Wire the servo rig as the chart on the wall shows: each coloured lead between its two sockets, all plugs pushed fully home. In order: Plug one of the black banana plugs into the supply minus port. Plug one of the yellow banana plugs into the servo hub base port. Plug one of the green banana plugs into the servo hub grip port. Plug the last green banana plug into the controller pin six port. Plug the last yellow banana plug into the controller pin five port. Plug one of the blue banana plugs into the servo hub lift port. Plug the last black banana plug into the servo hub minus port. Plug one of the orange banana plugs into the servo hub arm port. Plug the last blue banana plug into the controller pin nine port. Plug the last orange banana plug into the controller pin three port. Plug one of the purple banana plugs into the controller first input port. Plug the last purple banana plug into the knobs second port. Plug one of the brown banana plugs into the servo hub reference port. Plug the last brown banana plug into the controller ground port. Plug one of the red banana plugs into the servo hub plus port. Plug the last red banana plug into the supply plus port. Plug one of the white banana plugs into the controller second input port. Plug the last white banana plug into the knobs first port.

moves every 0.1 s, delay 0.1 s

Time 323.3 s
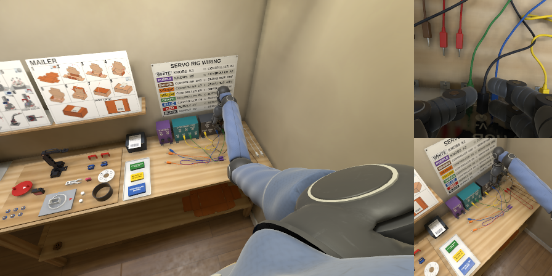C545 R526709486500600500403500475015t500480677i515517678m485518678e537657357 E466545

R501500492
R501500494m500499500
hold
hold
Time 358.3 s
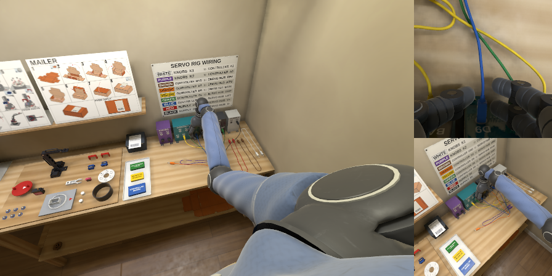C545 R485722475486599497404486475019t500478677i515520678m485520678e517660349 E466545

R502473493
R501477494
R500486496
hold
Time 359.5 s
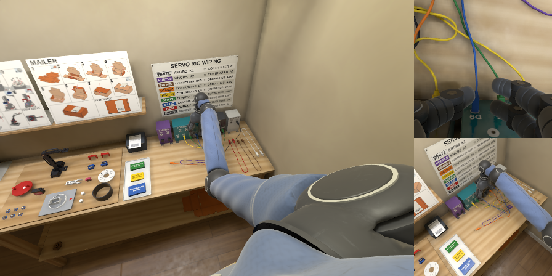C545 R485711471488599497405487471019t500478677i515520678m485520678e514661346 E466545

R480500481503482498500e501508489
R476500477503479497500e499508488
R473500474503476497500e497508488
R471502470502474497500e497509486
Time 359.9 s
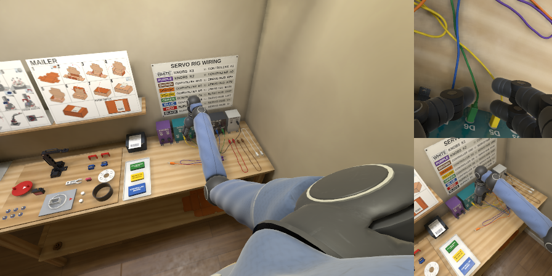C545 R476712463492600498416492446019t500478677i515520678m485520678e514665340 E466545

R468501467502473498500e496509484
R466501465502472498500e495508483
R466500464501472498500e495508484
R468501464501474498500e496508484
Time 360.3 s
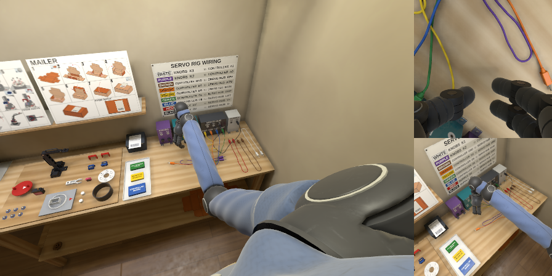C545 R462713450497600499445498416019t500478677i515520678m485520678e513670331 E466545

R470500465501476499500e495507484
R473500467500477499500e495505486
R476499471500480499500e495504489
R481499476500485500500e496503490
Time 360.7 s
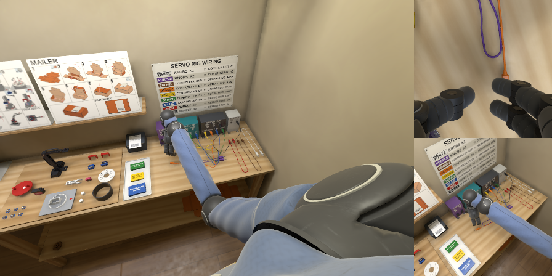C545 R449714435500600500481500402019t500478677i515520678m485520678e512674323 E466545

R486499481500489500500e496502493
R491499488500493500500e497501497
R496499494
hold
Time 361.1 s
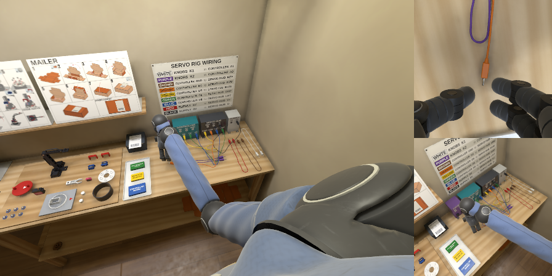C545 R443714427500600501499501400019t500478677i515520678m485520678e512676320 E466545

hold
R506506499
R512514498499501500500
R513519498499502500500
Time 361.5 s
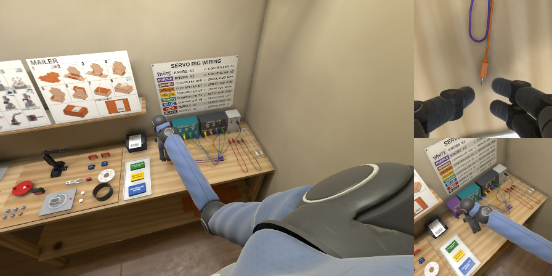C545 R444715427500600500499500400019t500478677i515520678m485520678e512676319 E466545

R509520499
R505520499501501500500
R501519499
R500516498
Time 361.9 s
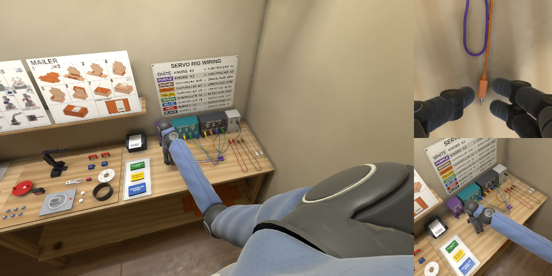C545 R448725426500600499497499400019t500478677i515520678m485520678e514678316 E466545

R500512498
R500506498
Rt500504500i500496500m500496500
Rm500495500
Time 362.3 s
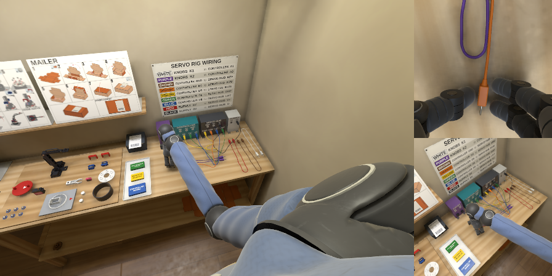C545 R448730427500600500497500400018t500479676i515520678m485520678e515679316 E466545

Rt500505500i500496500
Rt500505500i500495500m500495500
Rt500505500m500495500
Rt500505500i500495500m500495500
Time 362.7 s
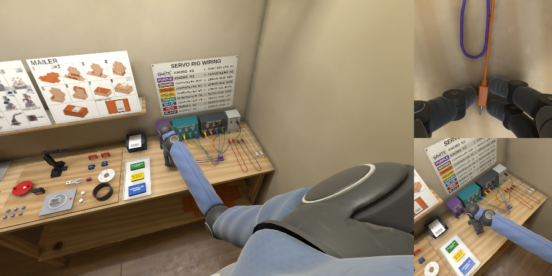C545 R448730427500600500497500400011t500482677i515516678m485515678e515679316 E466545

Rt500501500i500499500m500499500
Rt500504498i500498499m500498499
Rt500508497i500496498m500496498
Rt500510496i500495497m500495497
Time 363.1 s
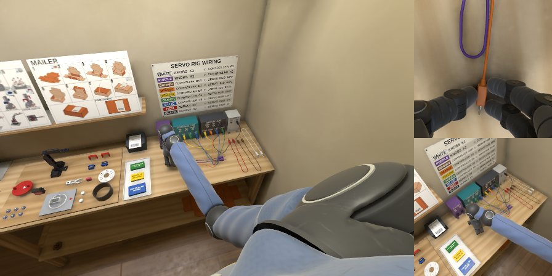C545 R448730427500600501497501400009t500482677i515514678m485513678e516679316 E466545

Ri500495498m500495498
Ri500495498
hold
hold
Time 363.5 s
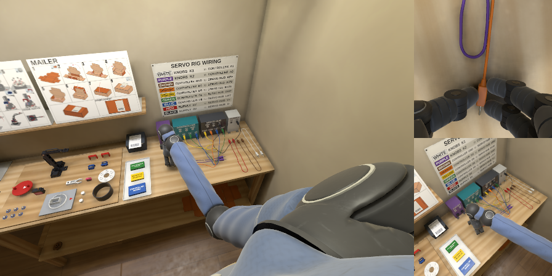C545 R448730427500600501497501400007t500483676i515514677m485512678e516679316 E466545

R500492498t500513495i500491497m500491497
R501483500499502500500t500518492i500488495m500488495
R501479507499508500500i500487495m500487495
R502481511499512500500
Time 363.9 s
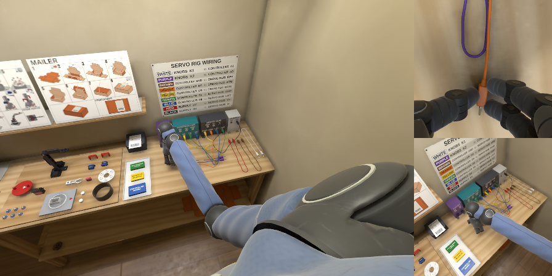C545 R448726427500600500494500400006t500484676i515514678m485512678e515678316 E466545

R502482515500515500500t500514494i500488495m500489495
R503483516500516500500t500511496i500491497m500491497
R503484516500516500500t500512495i500490496m500491496
R502484516500515500500i500491497
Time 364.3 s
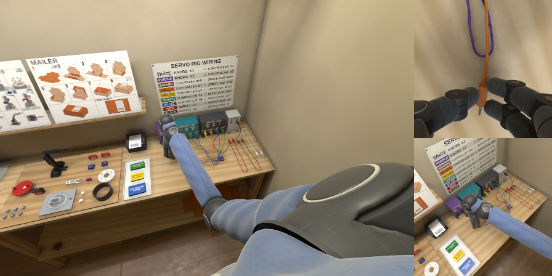C545 R449719434500600499471499404006t500484676i515514678m485512678e514675322 E466545

R502484515500515500500t500514494i500489496m500490496
R503485515500516500500t500512495i500491496m500491496
R504489514501517500500t500513495i500490496
R504493513501517499500t500514494i500489496m500489496
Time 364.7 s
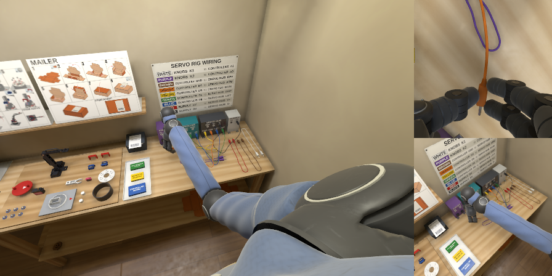C545 R451713442499600499449499414006t500484676i515513678m485512678e513671329 E466545

R505495514500517500500t500516493i500487495m500488495
R505497514500517500500t500517493m500487495
R504499512500517500500t500515494i500489496m500489496
R504498512501517500500t500516493i500488495m500488495
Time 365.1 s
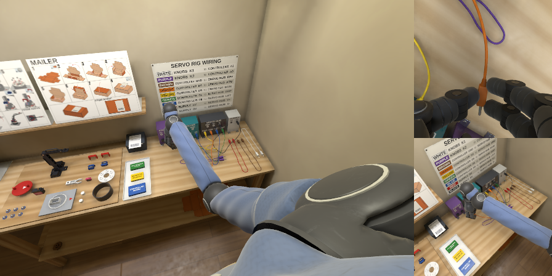C545 R453712448500600499428499431006t500484676i515513678m485512678e513668335 E466545

R505498513501518500500t500517492i500487494m500487494
R506498513500518500500
R505498512500517500500
R503499513501516500500
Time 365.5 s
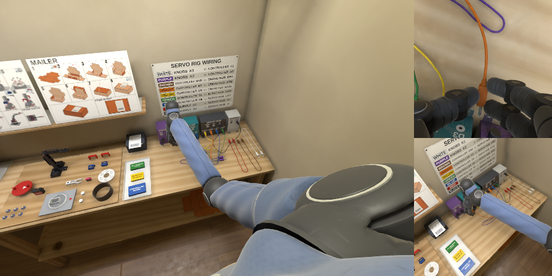C545 R455712454499600500412499453006t500484676i515513677m485512677e513665340 E466545

R501508517501512500500t500514494i500489496m500489496
R498516520500508500500t500516493i500488495m500488495
R496517518t500514494i500489496m500490496
R496515513501501500500t500516493i500487495m500488495
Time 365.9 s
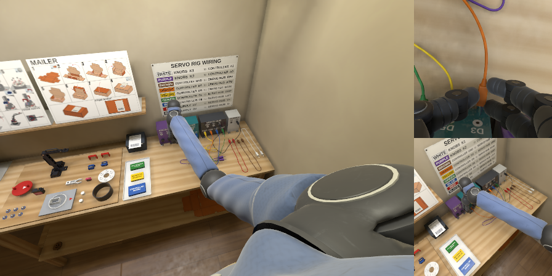C545 R455717463499600499405499469006t500484676i515513677m485512678e510661345 E466545

R497507506t500517493m500487495
hold
R500497499t500514494i500488496m500489496
Rt500511495i500491496m500491496
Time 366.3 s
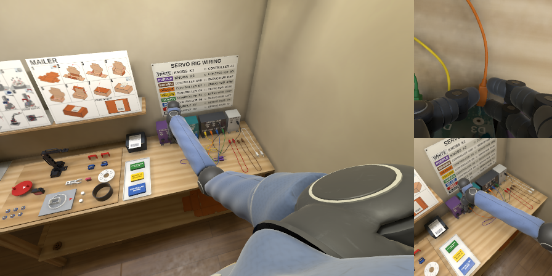C545 R454721465499600500405499469006t500484676i515514678m485512678e508658347 E466545

hold
R498499503499499500500
R497498507498499499500e489482516
R498497508499499499500t500513494i500490496
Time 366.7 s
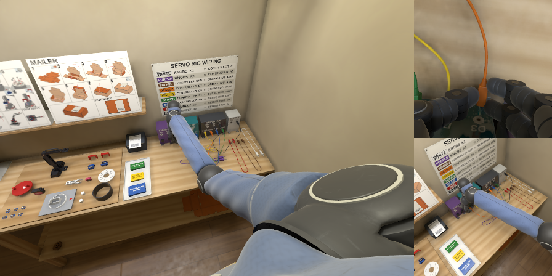C545 R454721467500600499405499468006t500484676i515513677m485512678e507657348 E466545

R499498506
Rt500512496i500491497
Rt500512495i500490496
Rt500514494i500489496m500489496
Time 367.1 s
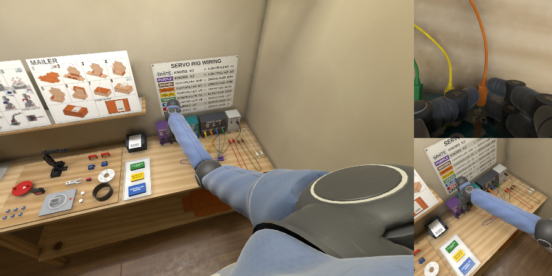C545 R453721469500600498405500467006t500484676i515514678m485512678e505653352 E466545

Rt500512495i500491496m500491496
R499498499t500515493i500488495m500489495
R499498501t500522489i500482492m500483492
R499498503t500526486i500479490m500480490
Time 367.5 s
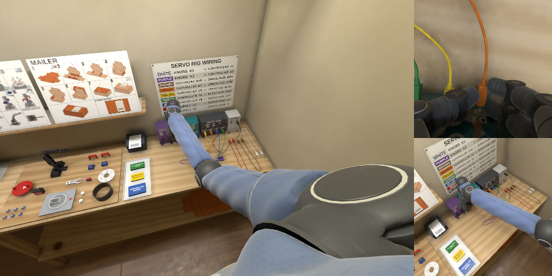C545 R453721469500600498405500467006t500484676i515514677m485512677e505653352 E466545

R499497504
R499497503t500520490i500484493m500485493
R499497501t500507497i500494498m500495498
R500497500t500499500i500501500m500501500
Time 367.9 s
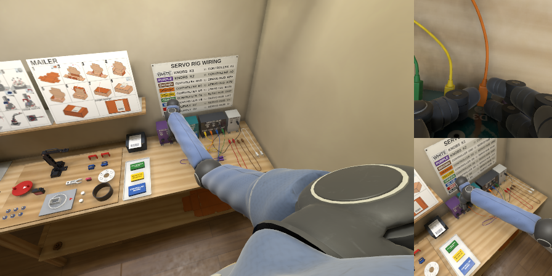C545 R453721471500600499406500467005t500485676i515513677m485512677e505652353 E466545

R500498500t500498500i500502500m500502500
Rt500498500i500502500m500502500
hold
R500498498499502500500
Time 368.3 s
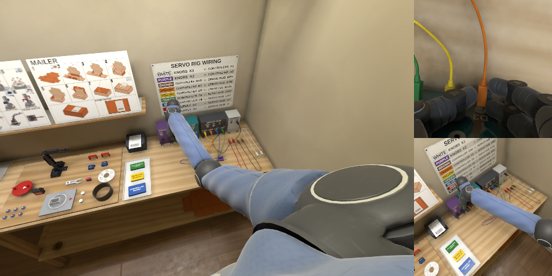C545 R453721470500600499406500467010t500482676i515515677m485513677e505653352 E466545

R501501491500505500500
R503503484501508500500t500503501i500497501m500502501
R503502486501506500500t500501501i500496501
R502500494t500499500
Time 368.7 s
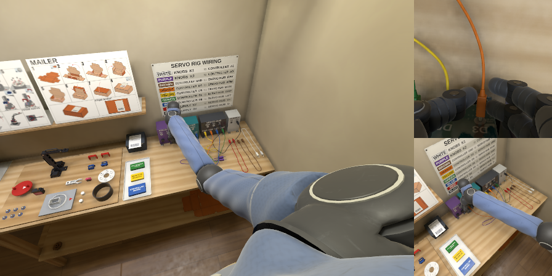C545 R454722466500600500403500474011t500482677i515515678m485515678e507656348 E466545

Ri500494500
Ri500494500
Rt500511496i500493496m500493497
Rt500503500i500496499m500497500
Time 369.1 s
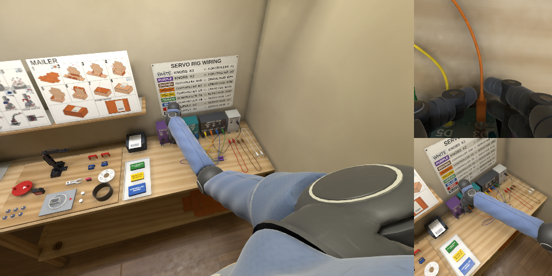C545 R454723466500600500403500475009t500481676i515509679m485516678e507657348 E466545

R500497499t500499501i500495500m500496501
R499497500t500497501i500497501m500501501
R498497502i500495500
R498497503t500512496i500492496m500491496
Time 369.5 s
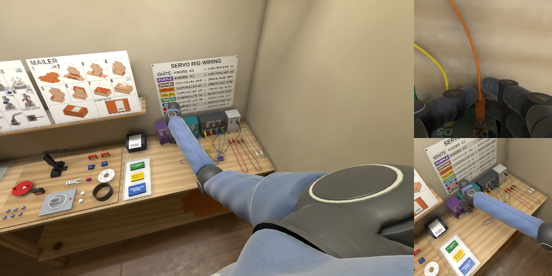C545 R454723466500600500403500475007t500481677i515506679m485514679e507657348 E466545

R499497503t500523490i500485492m500483493
R499497503t500531485i500479488m500477490
R499497503m500478490
R499497503
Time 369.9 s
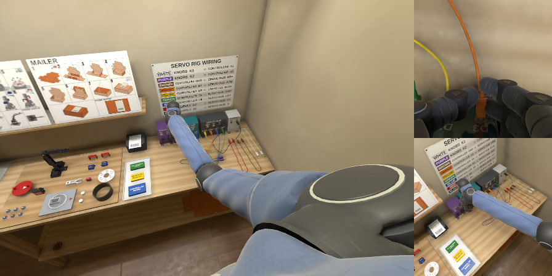C545 R454722468500600500403500475002t500484676i515505678m485512678e506656350 E466545

R499497503
hold
hold
R500498500t500527486i500480489
R500499499t500521490i500488493m500484493
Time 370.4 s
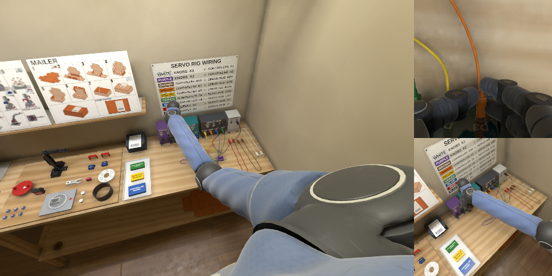C545 R454722468500600500403500475002t500484676i515505678m485512678e506655350 E466545

R500499499t500508497i500502498m500496498
Rt500498500i500511500m500504500
R501498496t500497501i500511500m500505500
R502498492t500496501i500510500m500505500
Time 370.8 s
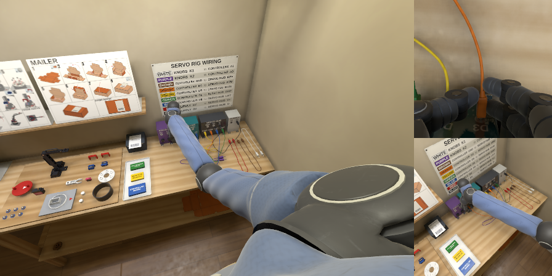C545 R454722468500600500403500475006t500484676i515510678m485514678e506655349 E466545

R502499493i500506501
Rt500504500i500496500m500496500
R500498498t500506500i500495500
Ri500494500
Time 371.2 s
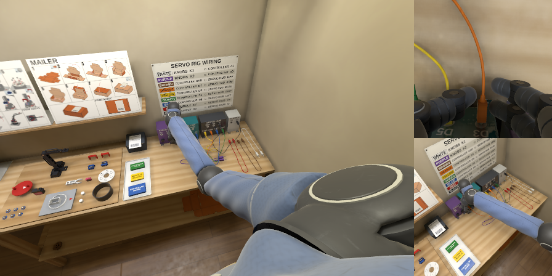C545 R454723466500600500403500475015t500481677i515519678m485518678e507657348 E466545

Rt500506500i500495500m500495500
Rt500501500i500495500m500499500
R500498499i500494500
Ri500494500
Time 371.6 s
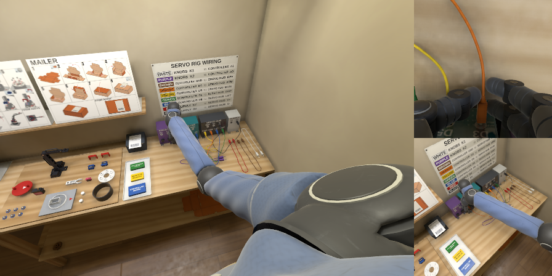C545 R454723466500600500403500475005t500486678i515512678m485515679e507657347 E466545

R500498500t500500499i500494499
R499498500i500493499
R499497502t500511496i500493497m500492497
R499497504t500519492i500488494m500486495
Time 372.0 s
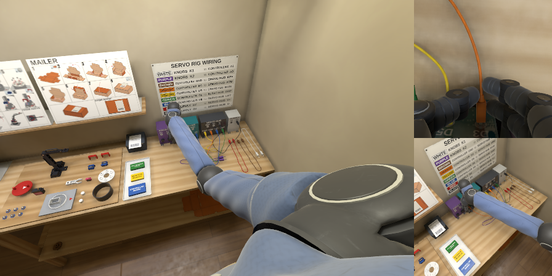C545 R454723466500600500403500475005t500484677i515507679m485515679e507657348 E466545

R498496504t500527486i500482490m500481491
R498496505t500530483i500479488m500478489
R498497506i500480489
R497496506t500528485
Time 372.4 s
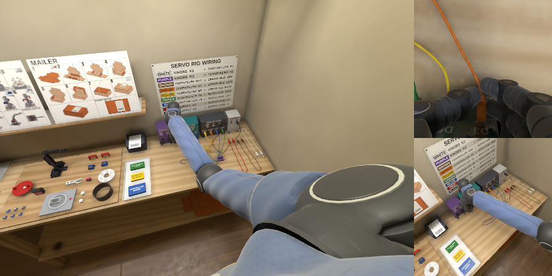C545 R454722467500600500403500475000t500487676i515504677m485513678e506656350 E466545

Rm500478490
hold
hold
R500497500
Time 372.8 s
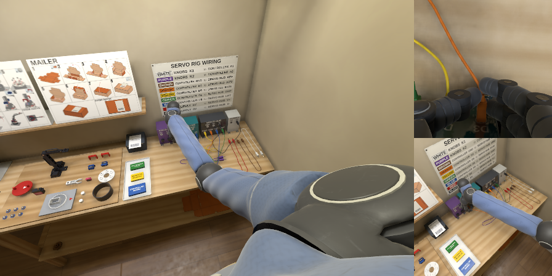C545 R454723468500600499403500475000t500487676i515504677m485513678e506655350 E466545

R500497498i500482490
R500497498t500520490i500490494m500485493
Rt500504497i500504499m500497498
Rt500493500i500514501m500506500
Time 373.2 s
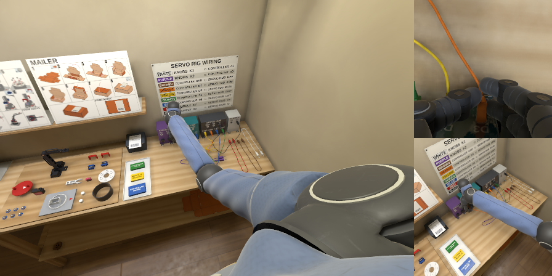C545 R454723467500600500403500475000t500487676i515506677m485513678e506656349 E466545

Rt500491500i500514501m500507500
R500498499t500491501i500513501m500507500
Rt500495501i500506501m500504501
Rt500499500i500501500m500501500
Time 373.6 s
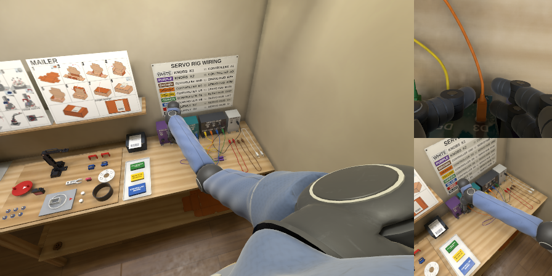C545 R454722467500600500403500475020t500478676i515520678m485520678e506656349 E466545

Rt500501500m500499500
hold
Ri500499500
R500498498
R500495497
R501484496
R501472495
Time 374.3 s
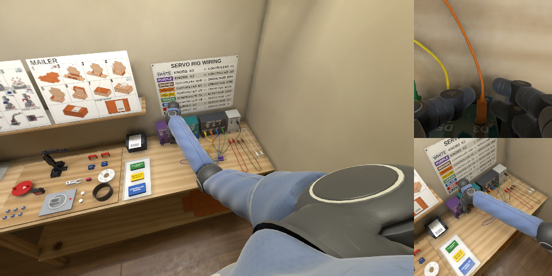C545 R454722467500600500403500475019t500479677i515520678m485520678e507656348 E466545

R501462494
R503459493
R510465491499505500500
R518476489499510500500
